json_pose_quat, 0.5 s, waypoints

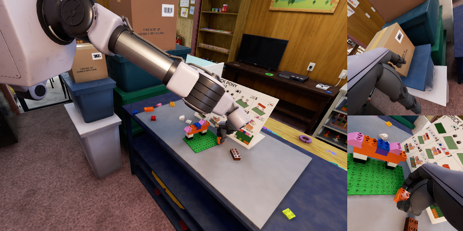R 321 -672 77, 0 0 -100, 99 15 0, 25, tips 15 25 124, 22 66 125, 5 66 125, -12 42 56, -28 40 51. L 470 275 352, 0 0 -100, -100 0 0, 96, tips 15 12 123, 26 -105 124, 5 -106 125, -16 -106 122, -40 -102 103. Base. Camera -405 -526 642, 84 13 -53, 19 -98 5
{"right": {"position": [0.321, -0.672, 0.077], "rotation": [0.000, -0.654, -0.757, -0.001], "gripper": 0.025, "thumb": [0.015, 0.025, 0.124], "index": [0.022, 0.066, 0.125], "middle": [0.005, 0.066, 0.125], "ring": [-0.012, 0.042, 0.056], "little": [-0.028, 0.040, 0.051]}, "left": {"position": [0.470, 0.275, 0.352], "rotation": [0.000, 0.707, -0.707, 0.000], "gripper": 0.096, "thumb": [0.015, 0.012, 0.123], "index": [0.026, -0.105, 0.124], "middle": [0.005, -0.106, 0.125], "ring": [-0.016, -0.106, 0.122], "little": [-0.040, -0.102, 0.103]}, "base": [0.000, 0.000, 0.000]}

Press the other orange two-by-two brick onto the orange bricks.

{"right": {"position": [0.354, -0.673, 0.091], "rotation": [0.000, -0.609, -0.793, -0.002], "gripper": 0.011, "thumb": [0.019, 0.060, 0.110], "index": [0.021, 0.047, 0.119], "middle": [0.005, 0.048, 0.118], "little": [-0.027, 0.039, 0.052]}}
